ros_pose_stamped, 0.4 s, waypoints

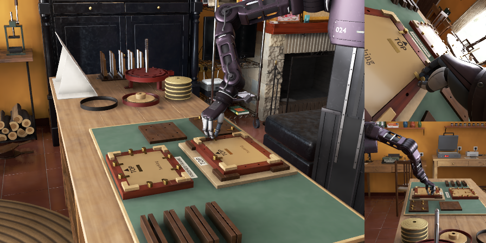R 448 -286 58, 1 0 -100, 99 -14 1, 7, tips 13 27 105, 20 47 105, 5 47 105, -8 35 49, -18 34 44. Base. Camera 1423 482 568, -68 -64 -35, -69 72 2
pose: {position: {x: 0.4483, y: -0.2858, z: 0.0578}, orientation: {x: 0.755, y: 0.656, z: 0.004, w: 0.006}}
gripper: {position: 0.0071}
thumb: {thumb_x: 0.0129, thumb_y: 0.0273, thumb_z: 0.1045}
index: {index_x: 0.0200, index_y: 0.0472, index_z: 0.1053}
middle: {middle_x: 0.0054, middle_y: 0.0468, middle_z: 0.1051}
ring: {ring_x: -0.0081, ring_y: 0.0354, ring_z: 0.0488}
little: {little_x: -0.0178, little_y: 0.0341, little_z: 0.0441}
base: {forward: 0.0000, left: 0.0000, turn_left: 0.000}

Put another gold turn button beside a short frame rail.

pose: {position: {x: 0.4481, y: -0.2855, z: 0.0565}, orientation: {x: 0.754, y: 0.657, z: 0.003, w: 0.004}}
gripper: {position: 0.0176}
thumb: {thumb_x: 0.0135, thumb_y: 0.0212, thumb_z: 0.1048}
index: {index_x: 0.0201, index_y: 0.0534, index_z: 0.1055}
middle: {middle_x: 0.0054, middle_y: 0.0530, middle_z: 0.1054}
ring: {ring_x: -0.0083, ring_y: 0.0347, ring_z: 0.0495}
little: {little_x: -0.0174, little_y: 0.0341, little_z: 0.0444}
base: {forward: 0.0001, left: -0.0001, turn_left: 0.000}
